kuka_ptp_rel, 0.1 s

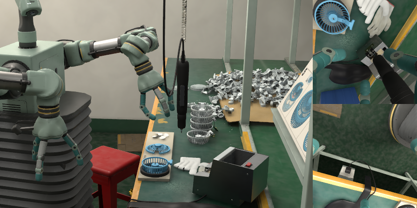R joints 8 109 -8 130 -103 93 98, 295 -426 172, 0 0 -100, 0 100 0, 142, tips 0 -82 147, 71 41 147, -71 41 147. L joints 103 8 -87 96 -138 109 112, 540 -53 233, 44 -4 -90, 47 86 19, 65, tips 0 41 146, 35 -20 146, -35 -20 147. Torso joints 265. Base. Camera 905 -1697 786, -22 93 -30, 97 23 1

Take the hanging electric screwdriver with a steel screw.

R: PTP_REL {A1 -0.06, A2 0.00, A3 0.05, A4 -0.02, A5 0.00, A6 0.00, A7 0.00}
L: PTP_REL {A1 0.63, A2 0.46, A3 0.16, A4 0.67, A5 -0.32, A6 -0.62, A7 -0.96}
L: GRIP(65.7)
